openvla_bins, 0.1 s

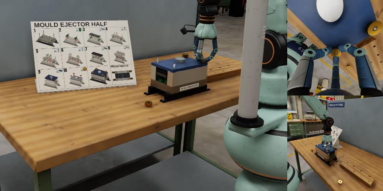R 246 -150 1386, -4 94 34, 49 -28 82, 19, tips 0 -17 145, 19 7 145, -13 10 145. Base. Camera 1380, 4 -94 -35

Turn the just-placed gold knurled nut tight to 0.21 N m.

128 128 128 128 138 132 28 128 128 128 127 129 128 127 127 128 128 128 128
